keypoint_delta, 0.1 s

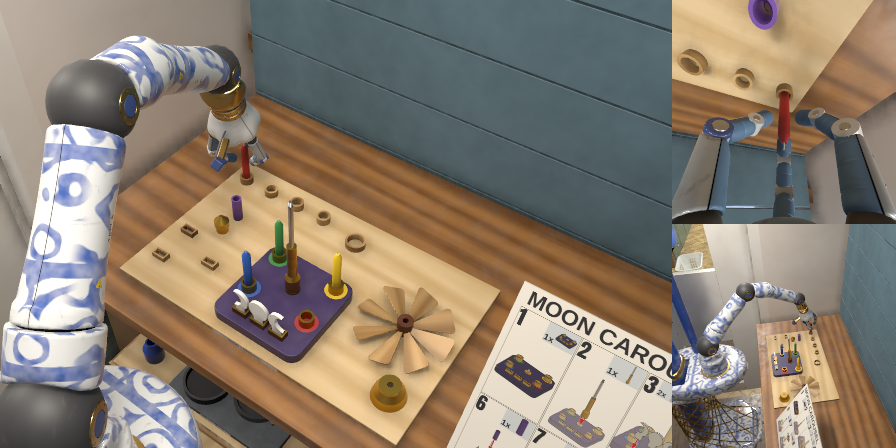R -144 838 985, 8 94 34, -75 -17 64, 30, tips 0 -23 146, 20 12 146, -20 12 146. Camera 921, 2 72 69, 100 -3 0

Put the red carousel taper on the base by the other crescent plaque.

R500505500503500497497498502t500500499i500500500m500500500
